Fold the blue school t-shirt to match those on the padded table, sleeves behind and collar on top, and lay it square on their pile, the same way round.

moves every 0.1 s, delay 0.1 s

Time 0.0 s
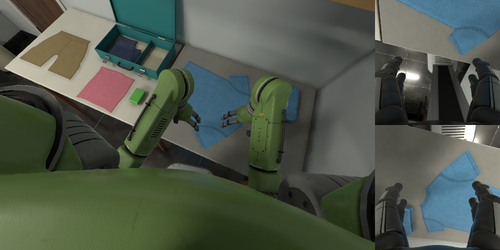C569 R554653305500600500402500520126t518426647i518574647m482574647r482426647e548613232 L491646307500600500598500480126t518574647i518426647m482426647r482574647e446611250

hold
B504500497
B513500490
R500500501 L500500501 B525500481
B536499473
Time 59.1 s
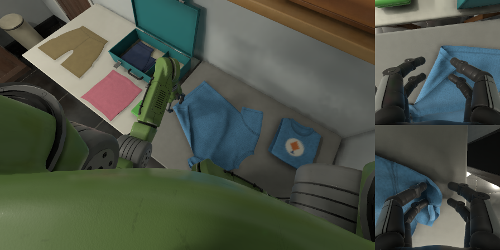C569 R512693255500600499431500428035t519475647i518526647m482526647r482474647e581632221 L480673342500600500569500572046t518531647i518469647m482469647r482531647e456617269

Rt500506500i500495500m500495500r500505500
Rt500506500i500495500m500495500r500505500
Rt500506500i500495500m500495500r500505500
Rt500506500i500495500m500495500r500506500
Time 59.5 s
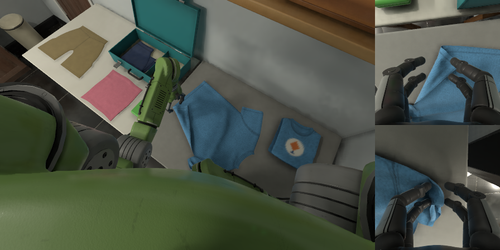C569 R513693255500600499431500428021t519482647i518520647m482520647r482480647e581632221 L480673342500600500569500572046t518531647i518469647m482469647r482531647e456617269

Rt500506500i500495500m500495500r500506500
Rt500506500i500495500m500495500r500506500
Rt500506500i500495500m500495500r500506500
Rt500506500i500495500m500495500r500506500
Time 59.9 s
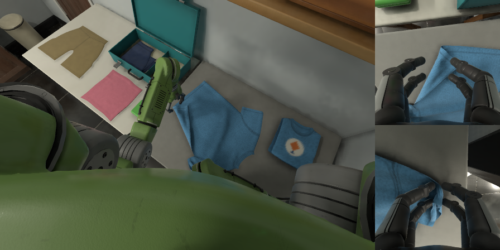C569 R513693255500600499431500428009t519490647i518514647m482514647r482486647e581632221 L480673342500600500569500572046t518531647i518469647m482469647r482531647e456617269

Rt500506500i500495500m500495500r500506500
Rt500506500i500495500m500495500r500506500
Rt500506499i500495500m500494500r500507499
Ri500493499m500494499r500508499
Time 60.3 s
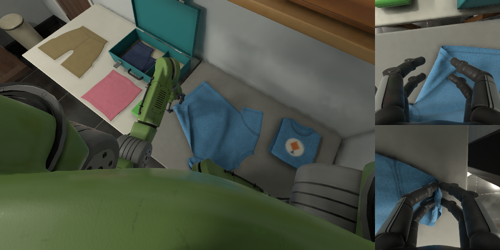C569 R513693255500600499431500428000t519495648i518511648m482511647r482491648e581632221 L480673342500600500569500572046t518531647i518469647m482469647r482531647e456617269

Ri500492499m500492499r500509499
Ri500495498m500495498r500506497
Rt500514493i500481491m500481491r500520490
Rt500524487i500468481m500467481r500533480
Rt500529482i500460473m500460473r500541472
hold
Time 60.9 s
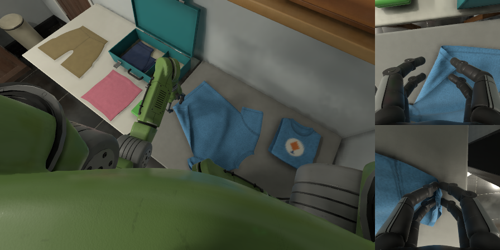C569 R513693255500600499431500428000t519497648i518510648m482510648r482492649e581632221 L480673342500600500569500572046t518531647i518469647m482469647r482531647e456617269

R500500500r500540472
hold
R500500500
R501500500
R501500501
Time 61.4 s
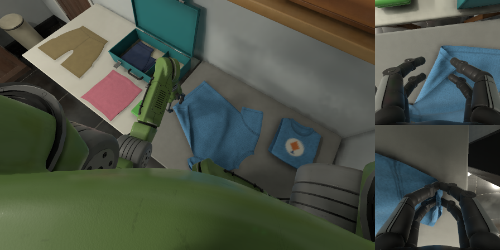C569 R513693256500600499431500428000t519499647i518508647m482509648r482492648e581632220 L480673342500600500569500572046t518531647i518469647m482469647r482531647e456617269

hold
R500500500
R501500500
hold
R500500500
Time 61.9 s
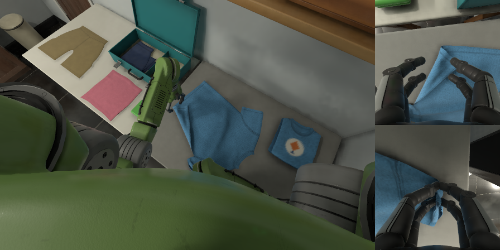C569 R513693256500600499431500428000t519499647i518508647m482509647r482492648e581632220 L480673342500600500569500572046t518531647i518469647m482469647r482531647e456617269

R500500500
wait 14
R500496500
R501491501500499500500
R502489502
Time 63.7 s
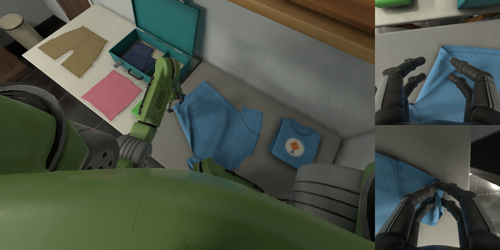C569 R514692256500600499431500428000t519499647i518508647m482509647r482492648e581631219 L480673342500600500569500572046t518531647i518469647m482469647r482531647e456617269

R502488502500499500500
R503488502
R504487503500499500500
R504487504
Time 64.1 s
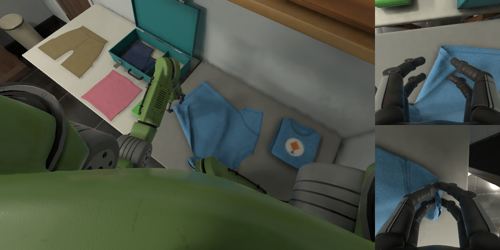C569 R515687257500600499432500427000t519499647i518508647m482509647r482492648e580630218 L480673342500600500569500572046t518531647i518469647m482469647r482531647e456617269

R504486504499499500500
R506486505499498501500
R507486506499498501500
R508486507499499501500
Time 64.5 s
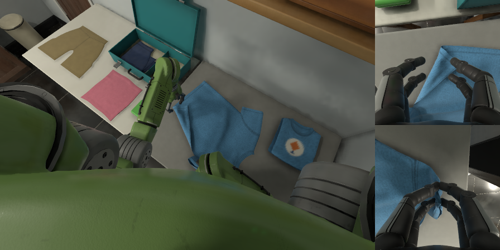C569 R517681259499600498433498425000t519499647i518508647m482509647r482492648e579629215 L480673342500600500569500572046t518531647i518469647m482469647r482531647e456617269

R508486508498499501500
R510487509498498501500
R510488510498498501500
R511489510498499502500
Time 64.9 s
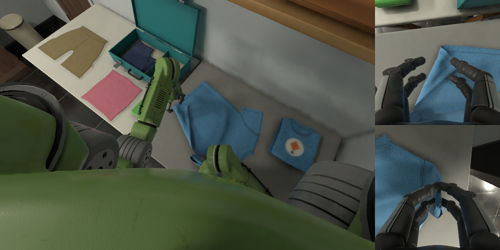C569 R521675263497600496435495424000t519499647i518508647m482509647r482492648e573627210 L480673342500600500569500572046t518531647i518469647m482469647r482531647e456617269

R512489511498499502500
R513490512497498502500
R514491512497498502500
R515493513497498502500
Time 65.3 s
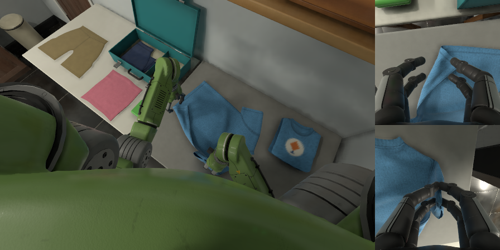C569 R526671268494599491437489423000t519499647i518508647m482509647r482492648e564624206 L480673342500600500569500572046t518531647i518469647m482469647r482531647e456617269

R515494513496498503500
R515495514496499503500
R516497514496499503500
R516499515495498503500
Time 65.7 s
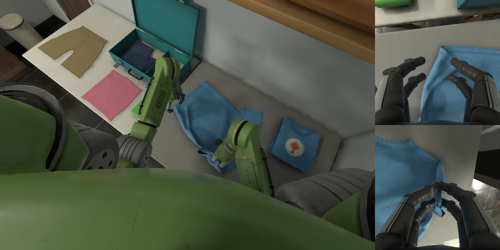C569 R533668273489598486440482422000t519499647i518508647m482509647r482492648e554621208 L480673342500600500569500572046t518531647i518469647m482469647r482531647e456617269

R516500515495498503500
R515502515495498503500
R515503514495498504500
R516505514494498504500
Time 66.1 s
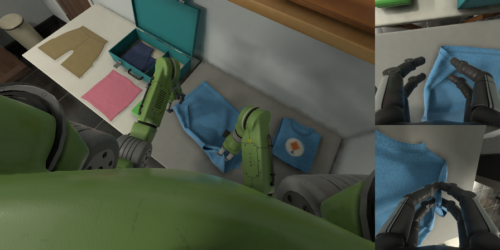C569 R539668280484596477443472422000t519499647i518508647m482509647r482492648e548617217 L480673342500600500569500572046t518531647i518469647m482469647r482531647e456617269

R515506513494498504500
R514507513494498504500
R514509512494499504500m500461474
R513510512494499504500
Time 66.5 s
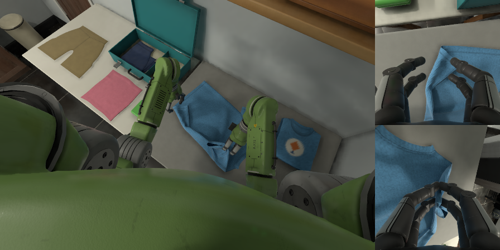C569 R546671285479592467448461424000t519499647i518508647m482509648r482492648e547613230 L480673342500600500569500572046t518531647i518469647m482469647r482531647e456617269

R512511511494498504500
R511511510494498504500
R510512509493499504500
R509512508493499504500
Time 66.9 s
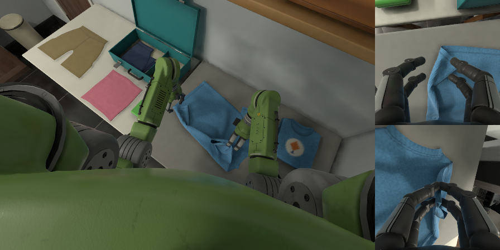C569 R551676290473587458453450427000t519499647i518508647m482509648r482492648e550612242 L480673342500600500569500572046t518531647i518469647m482469647r482531647e456617269

R509513507494499504500
R508513506494499504500
R507513506494498504500
R506513505494498503500e508500525
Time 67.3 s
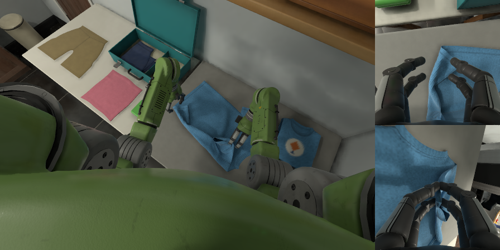C569 R555681293468579448458439433000t519499647i518508647m482509648r482492648e554612254 L480673342500600500569500572046t518531647i518469647m482469647r482531647e456617269

R505512505494499503500
R504511504495499503500
R503511503495499503500
R503511502496499503500
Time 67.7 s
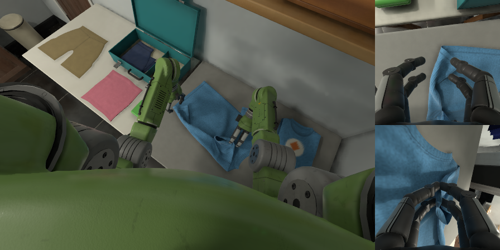C569 R557687295465572440463431438000t519499647i518508647m482510648r482492648e557613265 L480674342500600500569500572046t518531647i518469647m482469647r482531647e456618269

R502509502496500502500
R501505501498500501500
hold
hold
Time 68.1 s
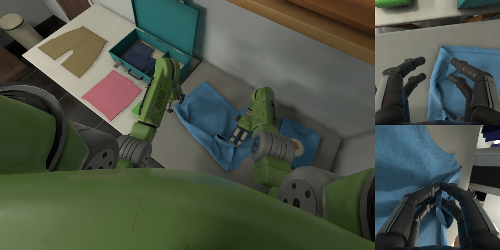C569 R558691296463567435466425443000t519499647i518508647m482510648r482492648e560614271 L480674342500600500569500572046t518531647i518469647m482469647r482531647e456617269

hold
hold
R500499499
hold
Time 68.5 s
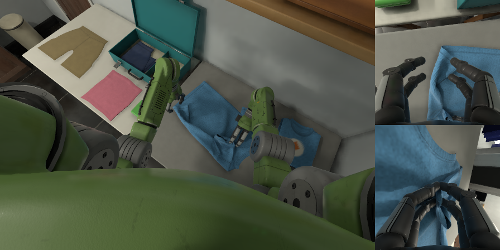C569 R558691297463567436466426442000t519499647i518508647m482510648r482492648e560614271 L480674342500600500569500572046t518531647i518469647m482469647r482531647e456617269

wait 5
L503501500500502500500t500496500i500503500m500504500r500496500
R500500500 L506502500500504500500t500491500i500509500m500509500r500491500
R501500500 L509502500500506500500t500488500i500512500m500512500r500488500
L509503500501507500500t500488500i500512500m500512500r500488500
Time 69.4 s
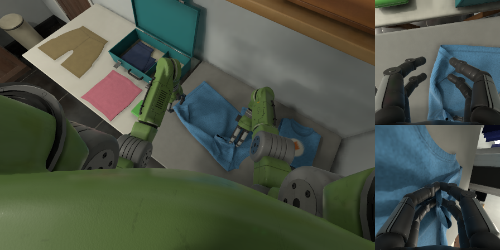C569 R558691297463567436466426442000t519499647i518508647m482510648r482492648e560614271 L482674342500600500571500570039t518527647i518472647m482472647r482528647e456618269

R501499500 L510504500501508500500t500488500i500512500m500513500r500488500
L510505499500508499500t500496498i500506498m500506498r500494498
R501499500 L510506500500509499500t500488495i500517493m500518493r500482493
L510507500500510500500t500498500i500503500m500503500r500497500
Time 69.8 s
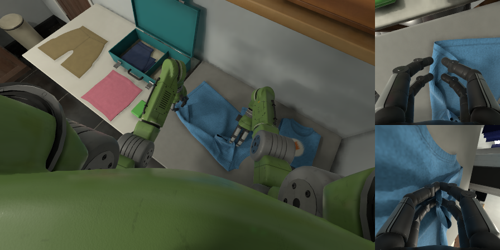C569 R558691297463567436466426442000t519499647i518508647m482510648r482493648e560614271 L486676342500600500579500562012t518513646i518486646m482486647r482514647e457618270

R501500501 L509508500500510500500t500494499i500508498m500508498r500492498
R501500501 L508509500500509500500t500504503i500494504m500495503r500505503
R501499501 L508510500501510500500t500498500i500503500m500504499r500496499
R501499500 L507510500501510499500t500503501i500496502m500496502r500504502
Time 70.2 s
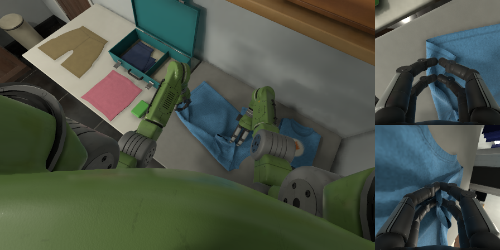C569 R559691297463567436466426442000t519499647i518508647m482510648r482493648e560614272 L490680342500600500587501550000t518509645i518493644m482493645r482507645e459619272

L506511500500510499500t500501501
R501499500 L505511500500509500500
L504512499500509500500
R501500500 L503512500501509499500
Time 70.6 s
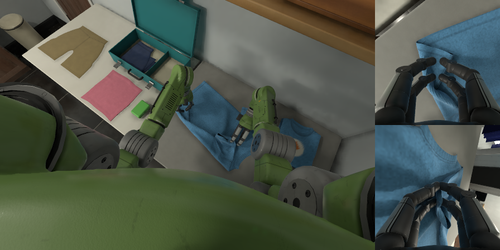C569 R560691298463567436466426442000t519499647i518508647m482510648r482493648e560614273 L493685343500600500593500536005t518511647i518490646m482489646r482510646e460620273

R500500500 L502512499500508500500
R500499500 L502510499500507500500
R500499500 L501509499501506500500
L500508499501504500500
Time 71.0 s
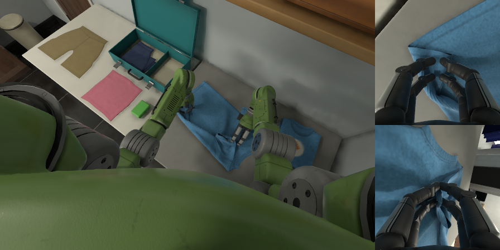C569 R560691298463567436466426442000t519499647i518508647m482510648r482493648e561614273 L494690343500600500597500525006t518511647i518489646m482489647r482511647e460622274

L499505500500501500500
L497501501500497499500
L496499502500494499500
L496499503500493500500
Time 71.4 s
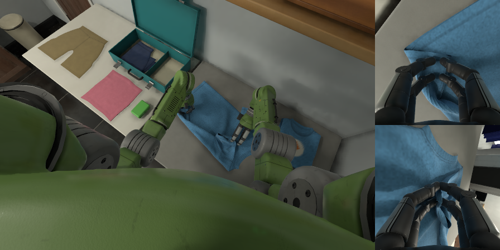C569 R560691298463567436466426442000t519499647i518508647m482510648r482493648e561614273 L494692343500600500597500523006t518511647i518489646m482489647r482511647e460622274

L496499504500492500500
L496499504500492500500
L496500504501491500500
L495500503501491500500
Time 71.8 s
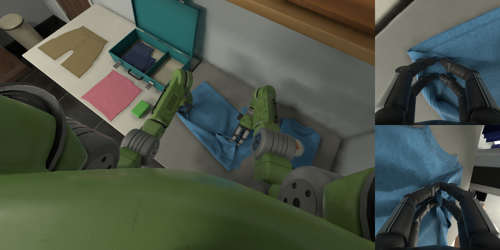C569 R560691298463567436466426442000t519499647i518508647m482510648r482493648e561614273 L492692345500600500594500534006t518511647i518489646m482489647r482511647e460623275

L495499503500491500500
L495499504500490500500
L495500504500490500500
L495499505500491500500
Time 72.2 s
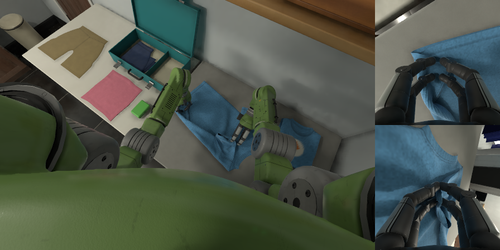C569 R560691298463567436466426442000t519499647i518508647m482510648r482493648e561614273 L491692347500600500588500547006t518511647i518489646m482489647r482511647e460623276

L495499504500491500500
L495500503500491500500
L496500503500492500500
L497499503500493500500
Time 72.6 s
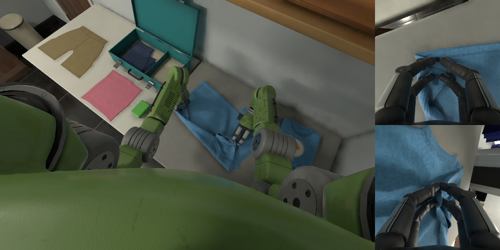C569 R560691298463567436466426442000t519499647i518508647m482510648r482493648e561614273 L489693349500600500581500559006t518511647i518489646m482489647r482511647e460623277

L497499503501494500500
L497499502501495501500
hold
L499500499500499500500
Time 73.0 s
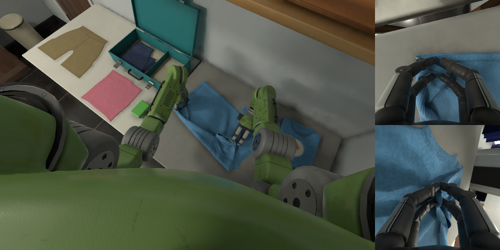C569 R560691298463567436466426442000t519499647i518508647m482510648r482493648e561614273 L487692350500600500575500566006t518511647i518489646m482489647r482511647e460623278

L499500499
hold
hold
hold
hold
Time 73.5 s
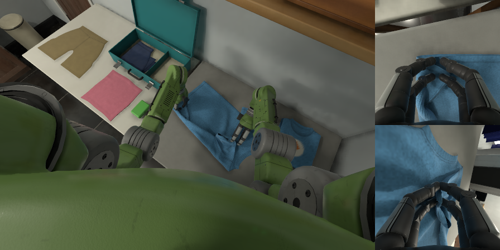C569 R560691298463567436466426442000t519499647i518508647m482510648r482493648e561614273 L487692350500600500575500567006t518511647i518489646m482489647r482511647e460623278

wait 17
L500501499
L500502499
hold
L499501499
hold
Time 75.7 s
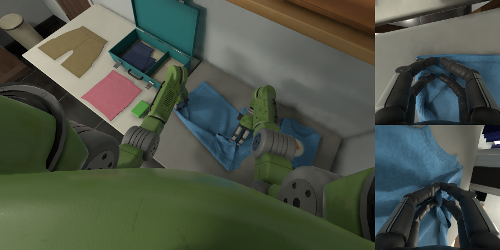C569 R560691298463567436466426442000t519499647i518508647m482510648r482493648e561614273 L487693350500600500575500567006t518511647i518489646m482489647r482511647e460624278

hold
hold
L499500500500498500500
L497500501500497500500
L496500501500495500500
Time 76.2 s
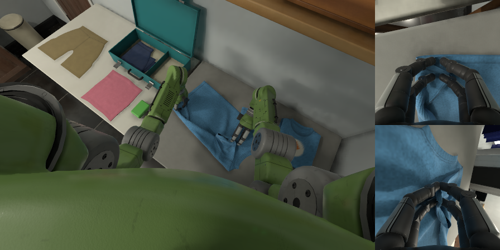C569 R560691298463567436466426442000t519499647i518508647m482510648r482493648e561614273 L487693351500600500574500567006t518511647i518489646m482489646r482511647e460624278

L495500501500494500500
L495500501500494500500r500501500
L494500502500493500500
L494500502500493500500
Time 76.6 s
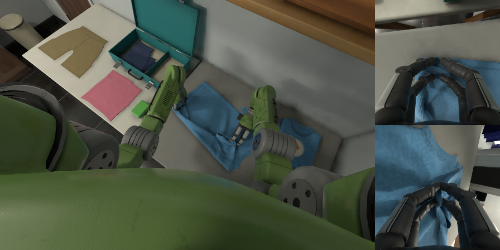C569 R560691298463567436466426442000t519499647i518508647m482510648r482493648e561614273 L485693351500600500568500573006t518511647i518489646m482489646r482511646e459624279

L494500502501493500500
L494500501501492500500
L494500501500492500500r500501501
L494500501500492501500
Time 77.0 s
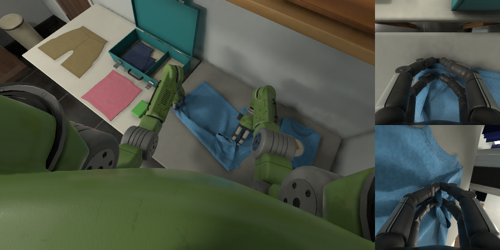C569 R560691298463567436466426442000t519499647i518508647m482510648r482493648e561614273 L483693352500600500560499580006t518511647i518489646m482489646r482511646e459624279

L494500502500492501500m500499501
L494500502500492500500
L494500501500493500500
L495500501500494500500
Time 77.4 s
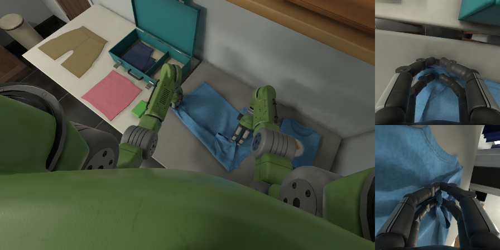C569 R560691298463567436466426442000t519499647i518508647m482510648r482493648e561614273 L481693353500600500550500587006t518511647i518489646m482489647r482511647e458625280

L496500501500494500500m500499500
L496500501500495500500
L496500500500496500500
hold
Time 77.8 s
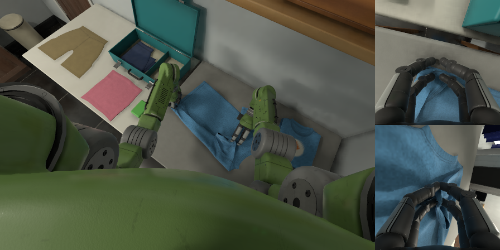C569 R560691298463567436466426442000t519499647i518508647m482510648r482493648e561614273 L479693354500600500542500591006t518511647i518489646m482489647r482512647e458625280

L499500499501499500500
hold
hold
L499500500
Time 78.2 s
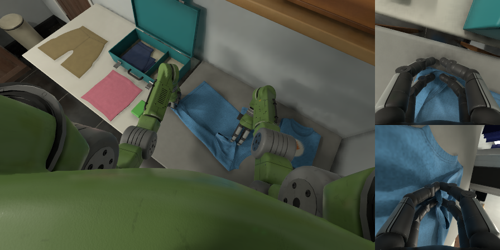C569 R560691298463567436466426442000t519499647i518508647m482510648r482493648e561614273 L479693354500600500540500592006t518511647i518489646m482489647r482512647e458625279

hold
Lr500500499
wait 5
R500499500 L499498499t500502500i500498500m500498500r500502501
R501497500t499517488i500471481m500469480r500531480 L499497499t500507500i500492500m500492500r500507501
R501496500t499497497i500493494m500491493r500507493 L500496499t500511500i500489501m500486500r500511501
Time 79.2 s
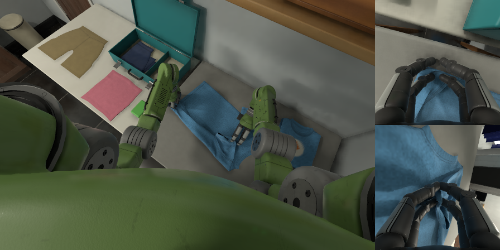C569 R560691298463567436466426442000t519499647i518508647m482510648r482493648e561614273 L479693354500600500540500592007t518511647i518489646m482488647r482512646e458625279

R501496501t499484499i500514499m500512498r500485498 L500494499i500490500m500486499
R502496501t500480500i500519500m500517499r500480499 L500492499m500494500r500506500
R503496501t500480502m500520501r500478501 L500491500m500499500
R504497502t500488501m500511501r500489501 L500490500m500502501
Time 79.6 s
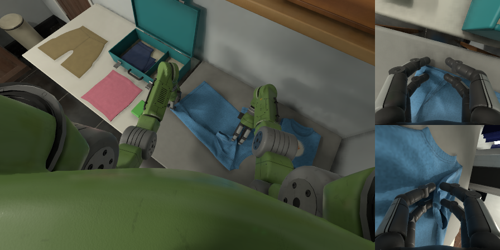C569 R561689299463567436466426442015t518485646i518516646m482517646r482483646e561613274 L479691354500600501540499592028t518522647i518478646m482475646r482522647e458624279

R505498504m500503500r500497500 L500490499
R505498505m500499500r500501500 L501492499
R506498505 L502495499499502500500m500501500
R507498506 L503496500500503500500
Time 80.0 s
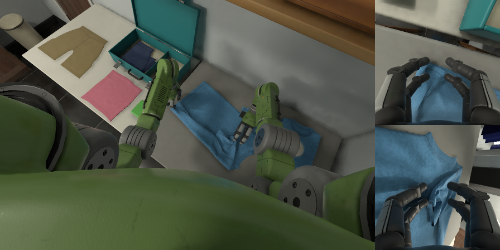C569 R563688301463567436466426442037t518474647i518526646m482527646r482472646e563612276 L479687354500600501540499592029t518522647i518477646m482477647r482522647e458623279

R508497507 L503495501500503500500
R509496507 L503495501500503500500
R509495507 L504494501500503500500
R507495506502501498500 L505494501500504500500
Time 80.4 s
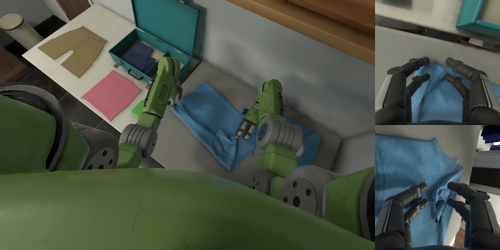C569 R566687304463567436466426442037t518474647i518526646m482527646r482473646e565610280 L480685354500600500544500590029t518522647i518477646m482477647r482523647e458622280

R505495504504502497500 L506494501500504500500
R503495502505502496500 L506494501500504500500
R503494503506502495500 L506494502500504500500
R504494504507503494500 L507494502500505500500
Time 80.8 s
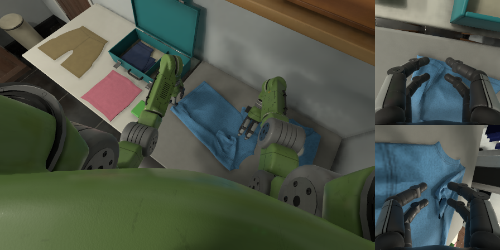C569 R569686306464571440462430440037t518474647i518526646m482527646r482473646e565610278 L483683355500600500549500587029t518522647i518477646m482477647r482523647e459621281

R505494505507503494500 L508495503500505500500
R505494505507503494500 L509495504500505500500
R506493506508504494500 L509495504500505500500
R506494506508504494500e496500488 L509495504501504500500
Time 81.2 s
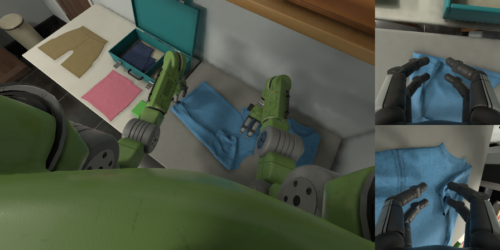C569 R571683309469580449453440435037t518474647i518526646m482527646r482473646e563611272 L486681357500600500555500583029t518522647i518477646m482477647r482523647e461620284

R507494507508504493500e496498489 L509495504501504500500
R507494507509504493500e496500489 L510496504500505500500
R507495507509504493500e495503488 L510496504500505500500
R508495508509504492500 L510496505500505499500
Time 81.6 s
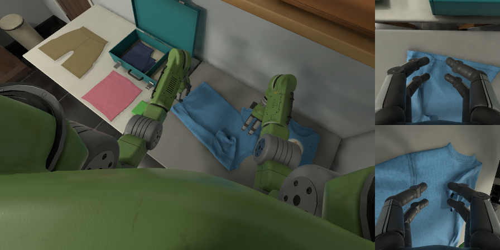C569 R575682313474589462444454431037t518474647i518526646m482527646r482473646e561612267 L491680359499600500561500579029t518522647i518477646m482477647r482523647e463619287

R508495509509504492500 L510497505500505499500
R508496509509504493500 L511497506500504500500
R508497508509504493500 L511497505500504500500
R508497508509504493500 L511497506500504500500
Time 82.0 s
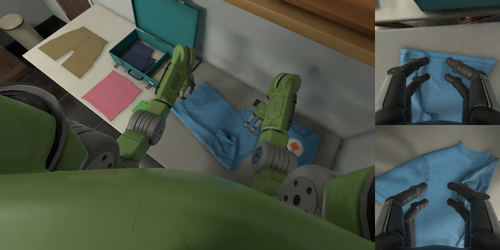C569 R579680317483595475436470430037t518474647i518526646m482527646r482473646e559615262 L495679362500600500566500575029t518522647i518477646m482477647r482523647e466617290

R508497508508503493500 L511498506501504500500
R507498507507503494500 L510498505501504499500
R507498508507503494500 L509499504500504499500
R507499507507503494500 L509499505500503500500
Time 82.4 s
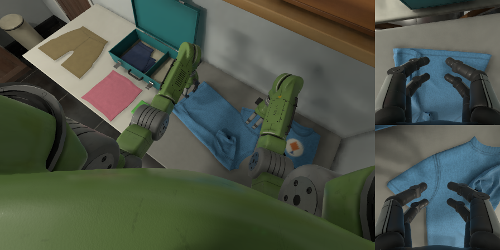C569 R582679321491599487430485430037t518474647i518526646m482527646r482473646e557618258 L500678364500600500571500571029t518522647i518477646m482477647r482523647e468616294

R506499506507503495500 L508499505500503500500
R505499506506503496500 L507499504501503500500
R505499505505502496500 L506499503501502500500
L504499502
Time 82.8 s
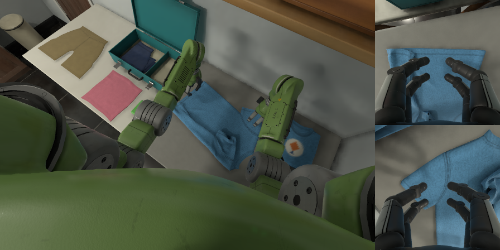C569 R586679325498600497426497433037t518474647i518526646m482527646r482473646e556621255 L504678367500600500574500567029t518522647i518477646m482477647r482523647e471614297

hold
hold
hold
R501499501 L504499503
